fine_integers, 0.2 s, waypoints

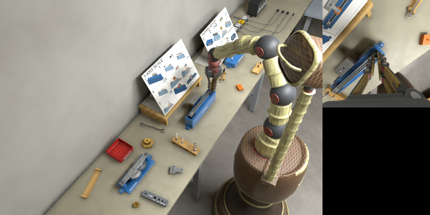R 487 -225 123, 1 -1 -100, -70 -71 0, 8. Base. Camera 13 1050 1472, 38 -54 -75, -86 -51 -7
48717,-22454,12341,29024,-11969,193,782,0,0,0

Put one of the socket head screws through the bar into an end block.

48932,-22268,12285,24712,-19420,234,0,-4,5,-1
